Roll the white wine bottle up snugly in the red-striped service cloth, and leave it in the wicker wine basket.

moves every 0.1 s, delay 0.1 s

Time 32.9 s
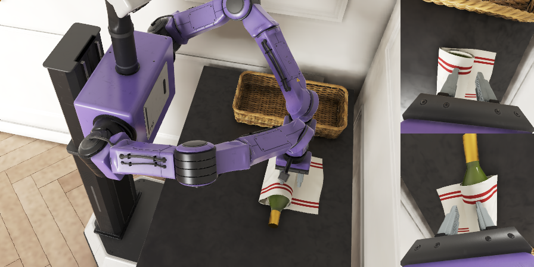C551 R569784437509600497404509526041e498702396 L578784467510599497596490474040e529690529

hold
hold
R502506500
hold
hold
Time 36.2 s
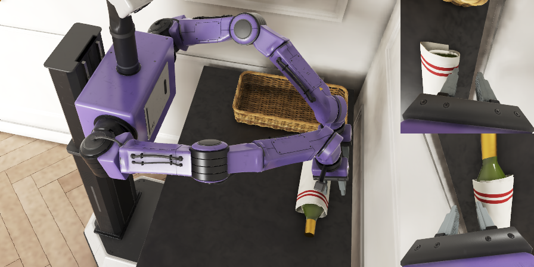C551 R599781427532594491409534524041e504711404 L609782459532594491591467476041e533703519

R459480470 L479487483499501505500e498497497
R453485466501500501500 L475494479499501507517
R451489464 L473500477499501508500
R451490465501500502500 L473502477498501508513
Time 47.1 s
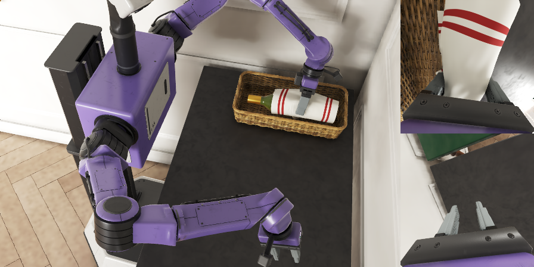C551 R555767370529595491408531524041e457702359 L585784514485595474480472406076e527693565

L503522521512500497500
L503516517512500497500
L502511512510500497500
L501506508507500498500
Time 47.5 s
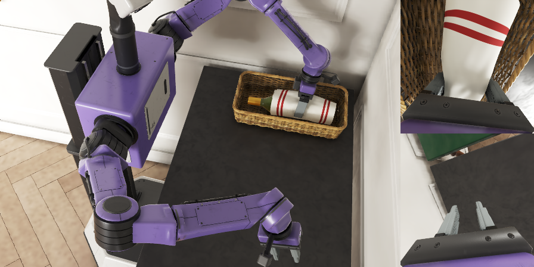C551 R555767370529595491408531524041e457702359 L587793520488598486479484404076e530695562

L500502505
hold
hold
hold
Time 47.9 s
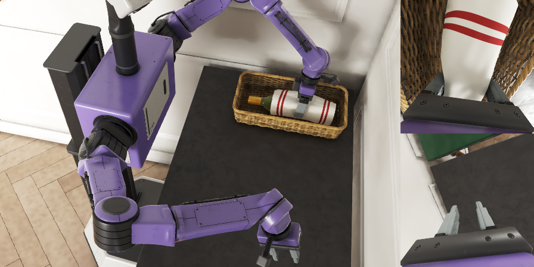C551 R555767370530595491408531524041e457702359 L587794521489599490479488403076e530694560

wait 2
L499505502501500500516
hold
L499504501
hold
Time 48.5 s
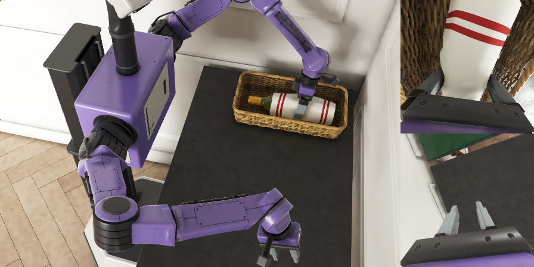C551 R555767370530595491408531524041e457702359 L587795522489599491479489403092e530695560

hold
hold
hold
hold
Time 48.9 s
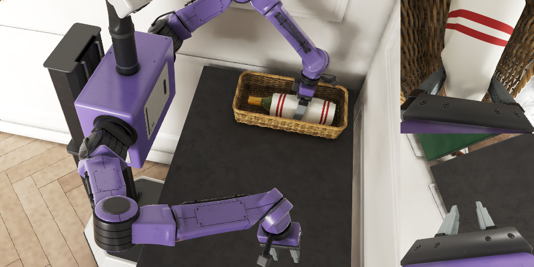C551 R555767370530595491408531524041e457702359 L587795522489599491479489403092e530695559

hold
hold
hold
hold
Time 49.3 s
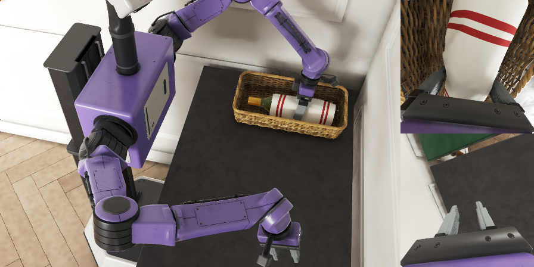C551 R555767370530595491408531524041e457702359 L587795522489599491479489403092e530695559

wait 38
L500499500
L500493501
L501485501
L501474501
L501464500499500500500
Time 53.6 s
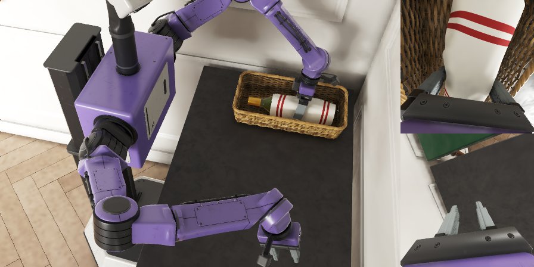C551 R555767370530595491408531524041e457702359 L587793522489599491479489403092e530694560

L500451496498500500500
L498443489497500501500
L493441476496500501500
L489446464496500501500
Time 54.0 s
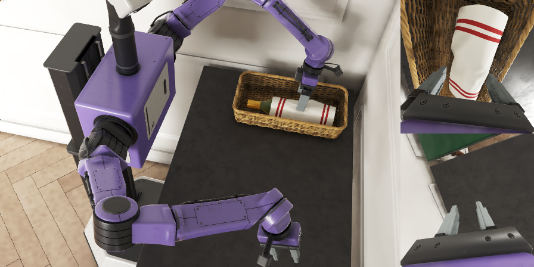C551 R555767370530595491408531524041e457702359 L587780521489599489479487403092e526689561

L487457460496500501500
L488469463
L491482475498500501500
hold
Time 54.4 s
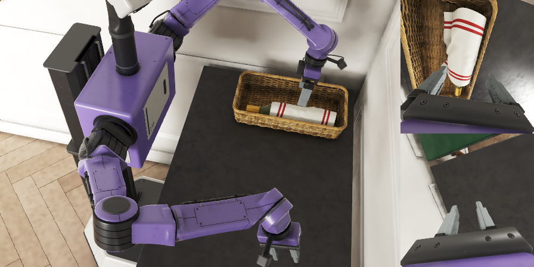C551 R555767370530595491408531524041e457702359 L584766510488598485479483404092e522683559

L498497495
hold
hold
hold
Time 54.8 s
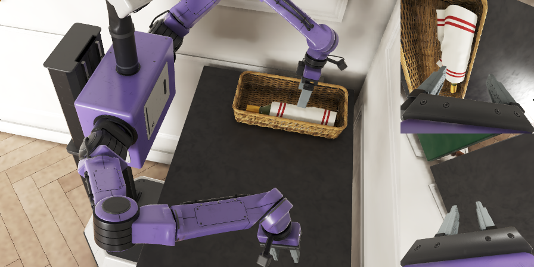C551 R555767370530595491408531524041e457702359 L583764507488598485479482404092e522682557

hold
hold
hold
hold
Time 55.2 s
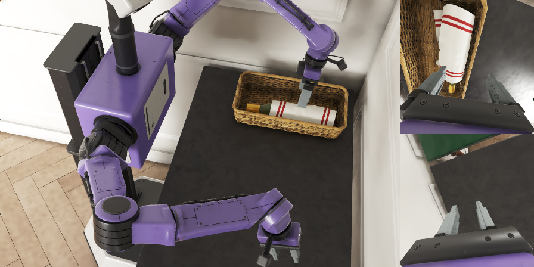C551 R555767370530595491408531524041e457702359 L583763507488598485479482404092e522682557

hold
hold
hold
hold
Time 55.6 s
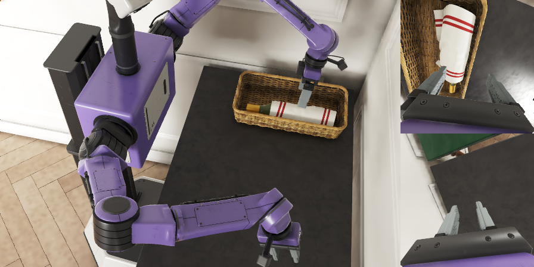C551 R555767370530595491408531524041e457702359 L583764507488598485479482404092e522682557

hold
hold
hold
hold
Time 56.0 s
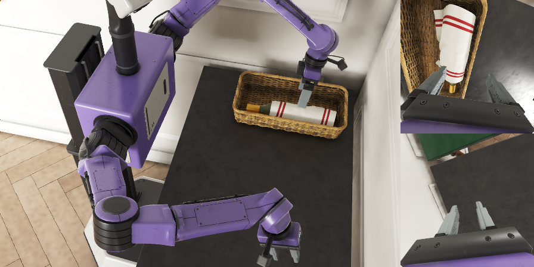C551 R555767370530595491408531524041e457702359 L583764507488598485479482404092e522682557

hold
hold
hold
hold
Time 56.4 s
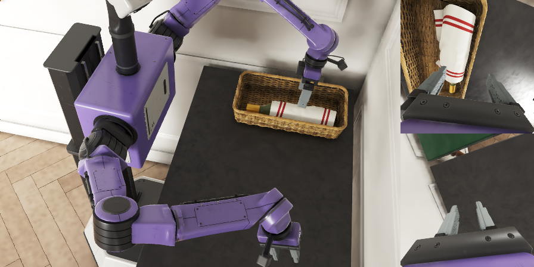C551 R555767370530595491408531524041e457702359 L583764507488598485479482404092e522682557

done
